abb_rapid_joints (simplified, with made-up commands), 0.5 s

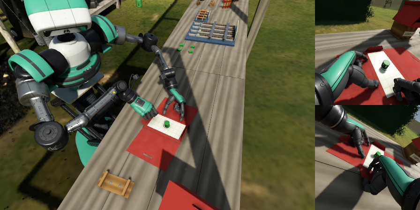R joints 79 32 -84 119 30 -82 89, 485 19 824, 7 17 -98, 100 1 7, 14, tips 17 26 107, 18 66 107, 6 43 74, -9 40 66, -21 39 59. L joints 64 50 -65 101 62 -34 63, 595 72 829, 1 -69 -73, -100 0 -2, 53, tips 25 -2 125, 21 -96 126, 6 -44 67, -9 -41 59, -21 -40 54. Torso joints 179. Base. Camera 840 -454 1537, -36 57 -74, 86 51 -3
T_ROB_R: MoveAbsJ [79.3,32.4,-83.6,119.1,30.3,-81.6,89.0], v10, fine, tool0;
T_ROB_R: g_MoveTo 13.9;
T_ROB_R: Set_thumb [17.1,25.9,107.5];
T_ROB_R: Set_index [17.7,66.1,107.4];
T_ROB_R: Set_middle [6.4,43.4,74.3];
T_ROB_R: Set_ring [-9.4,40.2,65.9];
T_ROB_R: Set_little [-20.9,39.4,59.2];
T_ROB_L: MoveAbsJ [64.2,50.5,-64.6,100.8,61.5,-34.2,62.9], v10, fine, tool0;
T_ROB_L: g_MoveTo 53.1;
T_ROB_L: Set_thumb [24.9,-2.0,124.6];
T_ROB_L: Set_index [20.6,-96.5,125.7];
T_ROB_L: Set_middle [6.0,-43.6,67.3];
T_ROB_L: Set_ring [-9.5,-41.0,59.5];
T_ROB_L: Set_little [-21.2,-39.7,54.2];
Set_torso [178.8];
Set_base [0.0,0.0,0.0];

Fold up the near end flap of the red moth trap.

T_ROB_R: MoveAbsJ [80.6,31.8,-81.9,116.8,32.5,-81.2,86.9], v40, fine, tool0;
T_ROB_R: g_MoveTo 0.0;
T_ROB_R: Set_thumb [17.1,32.7,104.5];
T_ROB_R: Set_index [17.7,65.9,107.4];
T_ROB_R: Set_middle [6.3,43.5,73.7];
T_ROB_R: Set_ring [-9.5,40.2,66.0];
T_ROB_R: Set_little [-21.4,39.7,59.2];
T_ROB_L: MoveAbsJ [63.4,49.7,-65.2,100.1,58.8,-34.6,64.6], v30, fine, tool0;
T_ROB_L: g_MoveTo 38.0;
T_ROB_L: Set_thumb [15.8,-7.0,125.1];
T_ROB_L: Set_index [15.7,-87.4,126.5];
T_ROB_L: Set_middle [5.9,-43.7,67.2];
T_ROB_L: Set_ring [-9.6,-41.2,59.3];
T_ROB_L: Set_little [-21.0,-39.7,54.2];
Set_base [0.1,-0.1,0.0];
